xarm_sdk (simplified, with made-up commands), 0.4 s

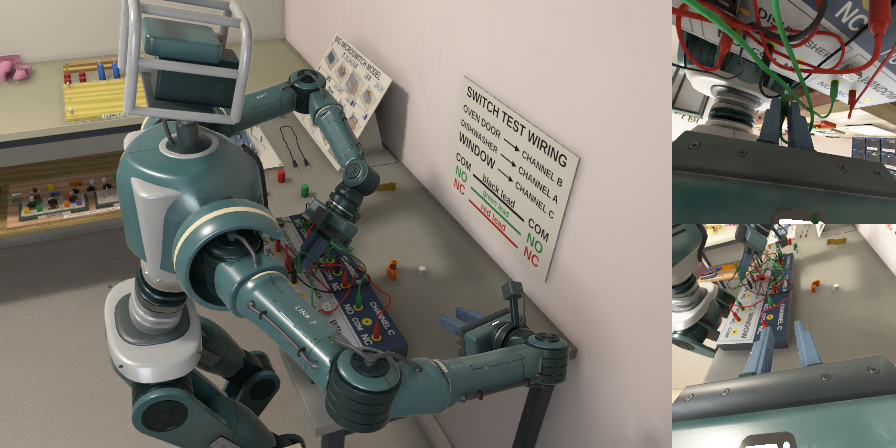R 404 -328 991, -16 92 -37, 98 17 0, 27. L 229 -29 939, -67 -22 -70, 33 -94 -2, 11. Base. Camera -98 -1016 1750, 31 76 -57, 93 -35 3
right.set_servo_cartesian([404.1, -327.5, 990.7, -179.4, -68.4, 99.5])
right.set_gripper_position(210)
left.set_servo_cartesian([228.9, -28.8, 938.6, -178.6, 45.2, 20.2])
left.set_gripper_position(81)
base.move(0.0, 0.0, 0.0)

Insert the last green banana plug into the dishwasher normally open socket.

right.set_servo_cartesian([404.2, -327.4, 990.8, -179.5, -68.5, 99.5])
left.set_servo_cartesian([226.2, -39.5, 913.6, -179.6, 45.0, 19.9])
left.set_gripper_position(4)
